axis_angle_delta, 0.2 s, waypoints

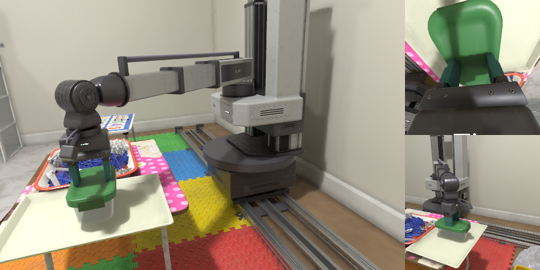R 634 490 91, 0 0 -100, 100 1 0, 55. Camera 543 1091 345, -27 -92 -29, -95 29 -5

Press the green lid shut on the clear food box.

position: -0.4 -0.3 0.0; rotation: -0.55 -0.84 -0.03 0.2; gripper: 6.0
